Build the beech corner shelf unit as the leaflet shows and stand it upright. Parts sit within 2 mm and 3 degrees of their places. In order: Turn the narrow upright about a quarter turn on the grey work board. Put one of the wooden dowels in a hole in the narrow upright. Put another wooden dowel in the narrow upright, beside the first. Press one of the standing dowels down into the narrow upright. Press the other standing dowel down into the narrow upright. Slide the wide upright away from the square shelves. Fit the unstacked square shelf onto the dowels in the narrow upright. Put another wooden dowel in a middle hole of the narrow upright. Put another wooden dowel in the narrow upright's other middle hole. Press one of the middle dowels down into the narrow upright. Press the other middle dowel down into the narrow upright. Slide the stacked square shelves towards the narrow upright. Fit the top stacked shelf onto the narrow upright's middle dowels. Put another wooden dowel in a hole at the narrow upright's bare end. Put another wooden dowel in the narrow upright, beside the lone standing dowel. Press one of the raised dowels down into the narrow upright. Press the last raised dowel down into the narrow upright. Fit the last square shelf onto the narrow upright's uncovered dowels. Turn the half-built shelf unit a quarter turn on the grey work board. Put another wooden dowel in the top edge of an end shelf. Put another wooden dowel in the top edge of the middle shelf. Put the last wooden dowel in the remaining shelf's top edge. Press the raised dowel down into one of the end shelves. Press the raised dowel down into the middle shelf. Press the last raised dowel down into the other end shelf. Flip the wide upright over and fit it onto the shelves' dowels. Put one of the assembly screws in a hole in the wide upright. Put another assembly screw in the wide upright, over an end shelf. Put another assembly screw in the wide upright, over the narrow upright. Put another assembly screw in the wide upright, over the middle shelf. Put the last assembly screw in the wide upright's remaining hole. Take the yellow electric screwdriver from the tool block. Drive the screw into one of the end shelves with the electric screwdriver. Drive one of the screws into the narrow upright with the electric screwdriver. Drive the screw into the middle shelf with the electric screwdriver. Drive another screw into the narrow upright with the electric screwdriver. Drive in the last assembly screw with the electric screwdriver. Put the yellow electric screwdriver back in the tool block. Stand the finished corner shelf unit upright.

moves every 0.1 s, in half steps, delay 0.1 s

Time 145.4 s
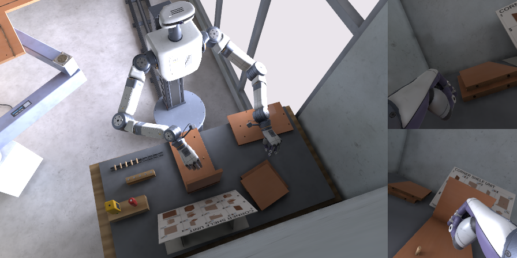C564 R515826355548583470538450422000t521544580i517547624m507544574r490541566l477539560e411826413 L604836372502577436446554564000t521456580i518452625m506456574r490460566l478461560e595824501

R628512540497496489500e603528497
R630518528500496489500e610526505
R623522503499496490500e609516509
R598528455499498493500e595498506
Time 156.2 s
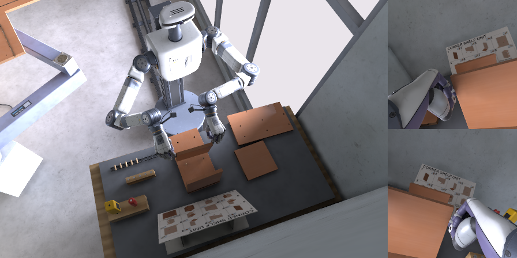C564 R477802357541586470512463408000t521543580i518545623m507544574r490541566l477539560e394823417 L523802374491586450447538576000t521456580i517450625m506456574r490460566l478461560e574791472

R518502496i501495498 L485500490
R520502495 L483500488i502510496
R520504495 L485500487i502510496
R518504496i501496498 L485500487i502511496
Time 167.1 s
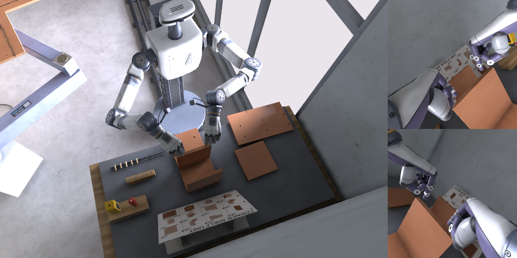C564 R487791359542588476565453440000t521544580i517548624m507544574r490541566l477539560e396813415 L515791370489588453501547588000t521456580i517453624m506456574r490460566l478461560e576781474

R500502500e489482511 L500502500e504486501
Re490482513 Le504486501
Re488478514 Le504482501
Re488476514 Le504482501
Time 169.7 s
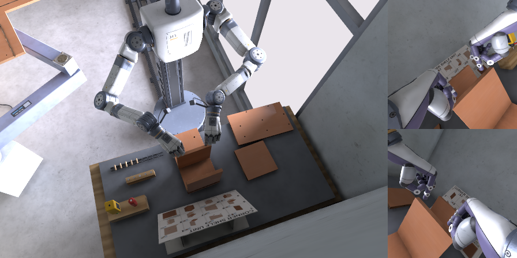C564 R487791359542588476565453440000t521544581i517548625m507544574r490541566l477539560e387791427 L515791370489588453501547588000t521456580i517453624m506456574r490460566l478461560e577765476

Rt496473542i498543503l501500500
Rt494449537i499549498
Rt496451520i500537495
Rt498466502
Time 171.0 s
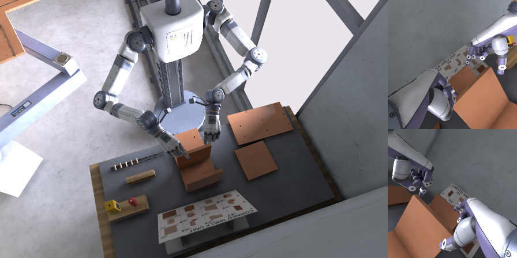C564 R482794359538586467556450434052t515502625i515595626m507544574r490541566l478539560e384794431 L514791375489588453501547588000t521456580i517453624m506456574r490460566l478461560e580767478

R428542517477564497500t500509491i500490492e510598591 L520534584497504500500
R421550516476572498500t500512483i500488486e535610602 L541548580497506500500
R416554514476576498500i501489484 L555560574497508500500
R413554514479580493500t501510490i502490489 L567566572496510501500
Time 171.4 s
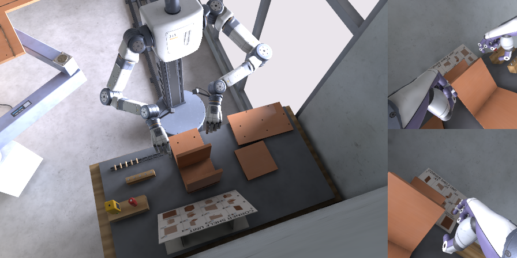C564 R465803361517578439519437425032t516515610i515580612m507544574r490541566l478539560e389815452 L521800392488586451505550587000t521456580i517453624m506456574r490460566l478461560e591773492

R413552514482582481500t501510496i502490495 L571572576496510501500
R422546512486582469500t501510498i501491499e606570587 L572572580496510501500e551528613
R432540510492578457500t501510499i501489500e609550561 L572572580496508501500e543522614
R440536508495574449500i501495500e600532531 L571574576496508501500
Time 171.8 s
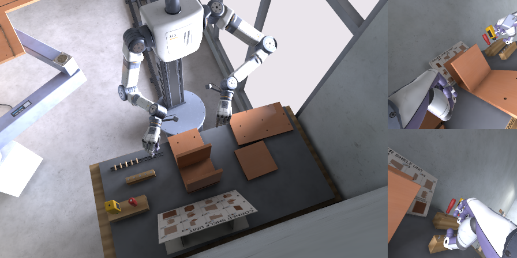C564 R448812363495571430464433435015t517526606i517568608m507544574r490541566l478539560e408830470 L535815409484584449510553584000t521456580i517453624m506456574r490460566l478461560e601780516

R442538506497572445500i501495500e571514501 L567582572496508501500
R442536503494572445500t500500501i500499500e537498472 L553582557497508500500
R442534503495572443500t499496500i500496499m500500499r500500499l501501499e525490457 L529580533
R441534505495572443500t500498500i500499500m500499500r500499500e523488452 L508560509
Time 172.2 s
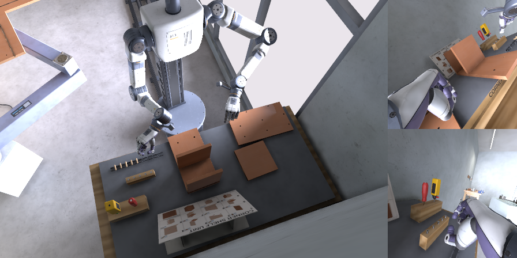C564 R435819364488572431416456469010t517529607i518564608m507544574r490541566l478539560e418831467 L546831421481583448514555583000t521456580i517453624m506456574r490460566l478461560e602787534

R442532503497572445500t500500499i500498499e535490458 L501530499
R445542503497568448500t501505499i501497499m500500498r500500499l500500499e550494471 L500508497
R452560505498560452500t500501500i500499500m499500500r500501500l500499500e553498488
R466576505499542465500t500503499i500498499m500500499r500501499l500500499
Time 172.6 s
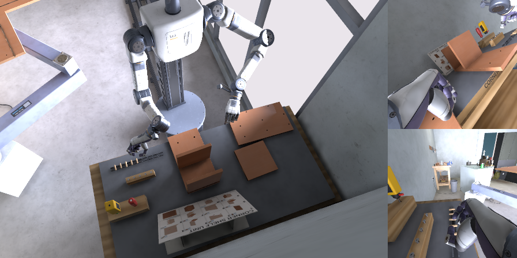C564 R423829365485575436401492515007t517530606i518561607m506543573r490540565l478539559e426829462 L546836421481583448514555583000t521456580i517453624m506456574r490460566l478461560e601789534

R482574501500522483500t500501501i499502501m500500501r500500501l500500501
R494558500
R500530500500500500500
hold
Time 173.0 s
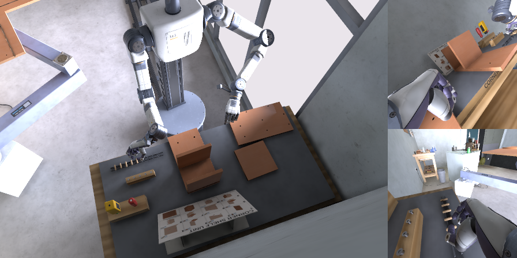C564 R421841365484577438403500524006t517531607i518562608m506543574r490540566l478539560e429830464 L546835421481583448514555583000t521456580i517453624m506456574r490460566l478461560e601789534

hold
R500510500
R500522500 L500500500
R501526501
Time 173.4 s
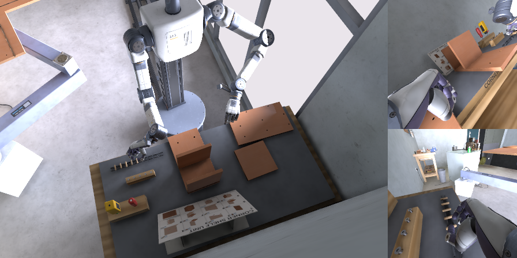C564 R421843365485577437403500524007t517531607i518563608m506543574r490540566l478539560e429830465 L546835421481583448514555583000t521456580i517453624m506456574r490460566l478461560e601789534

R501518501
hold
R500502500
hold
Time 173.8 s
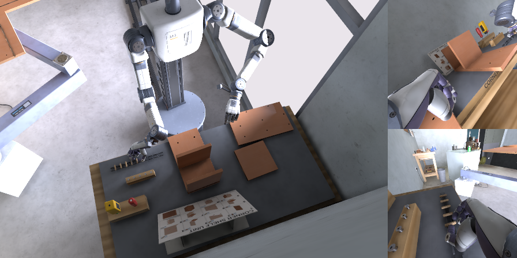C564 R421845366485577438403500524007t517531607i518563608m506543574r490540566l478539560e429831466 L546835421481583448514555583000t521456580i517453624m506456574r490460566l478461560e601789534

hold
Rt500505499i501495500
hold
Rt500505500
Rt500502500i500495500
Ri500495500
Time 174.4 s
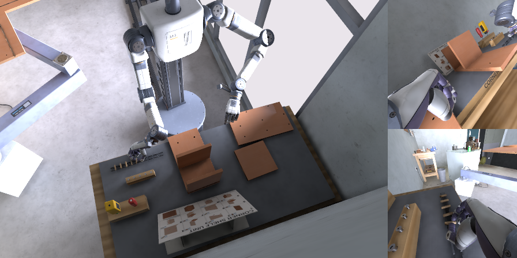C564 R421845366485577438403500524000t517537606i519557608m506543574r490540566l478539560e429831466 L546835421481583448514555583000t521456580i517453624m506456574r490460566l478461560e601789534

Rt500497500i500495500
Rt500498499i500499499
Rt500500499i500499499m500500498r500500498l501500498
R500496500i500500499m500500497r500500497
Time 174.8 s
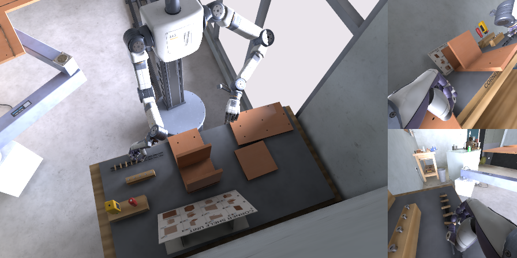C564 R421845366485577438403500524000t517535606i519554607m506543573r490540566l478539559e429831466 L546835421481583448514555583000t521456580i517453624m506456574r490460566l478461560e601789534

R500488500t500503499i500498499m500500497l501500497
R500478500m500500497r500500497
R500470500l500501498
R500456500m500500498r500501498e496494484
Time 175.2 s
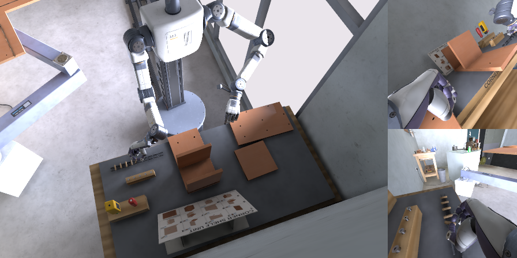C564 R421841366485577438403500524000t517536606i519554607m507544570r490540562l479539556e429830465 L546835421481583448514555583000t521456580i517453624m506456574r490460566l478461560e601789534

R500442500l500501499e496492479
R513436504501488510500r500501499e490496487
R537438515502466528500e473504507
R556454524504446544500e450508529
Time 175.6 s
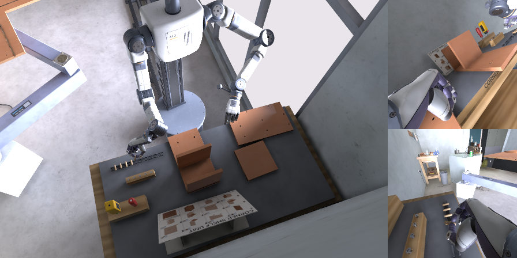C564 R425829367485576437401491513000t517536606i519554607m507544569r490541561l478540555e426830463 L546835421481583448514555583000t521456580i517453624m506456574r490460566l478461560e601789534

R567478529503436552500e431508541
R572496531505430557500e419504543
R576504532506426558500e412496535
R573502529506428558500e412486521
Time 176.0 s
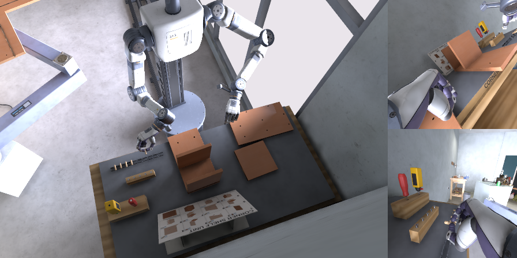C564 R439826373487572432417454467000t517536606i519554607m507544569r490541561l478540555e411830470 L546835421481583448514555583000t521456580i517453624m506456574r490460566l478461560e601789534

R573502529505428557500e411478508
R576502529505428557500e412470496
R576502529508426557500e417464483
R574502531506428558500e425458472
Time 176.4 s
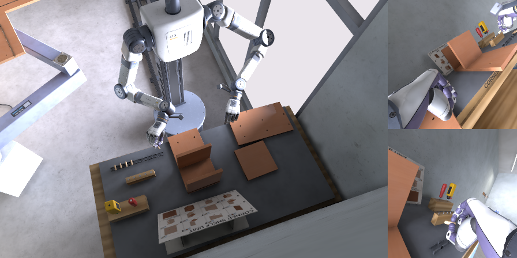C564 R455826380493571430469432434000t517536606i519554607m507544569r490541561l478540555e394825470 L546835421481583448514555583000t521456580i517453624m506456574r490460566l478461560e601789534

R577502531502430559500e437458461
R582500532499432562500e453458451
R584500532498432564500e467458443
R584500532496434565500e480458436
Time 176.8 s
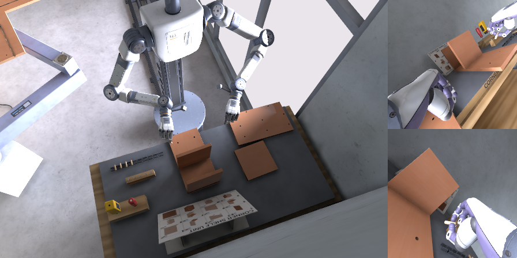C564 R472826387497568427534432435000t517536606i519554607m507544569r490541561l478540555e384817460 L546835421481583448514555583000t521456580i517453624m506456574r490460566l478461560e601789534

R584500532495434564500e493458429
R584500532495434564500e504456424
R586498531496434565500
R582504530495436564500
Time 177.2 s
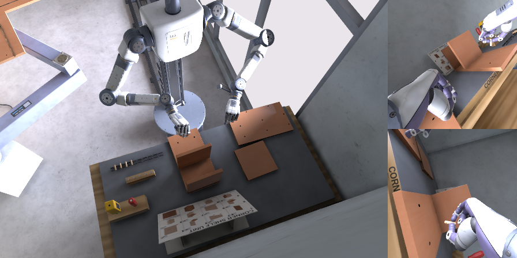C564 R489826394500564423584459466000t517536606i519554607m507544569r490541561l478540555e385808445 L546835421481583448514555583000t521456580i517453624m506456574r490460566l478461560e601789534

R582514530496436562500
R560532522498452547500
R531550509500476523500
R510552502
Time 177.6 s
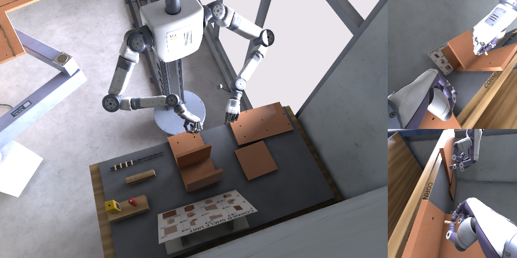C564 R501833399505563422599489498000t517536606i519554607m507544569r490541561l478540555e392804435 L546835421481583448514555583000t521456580i517453624m506456574r490460566l478461560e601789534

R500528500
R500506500
hold
hold
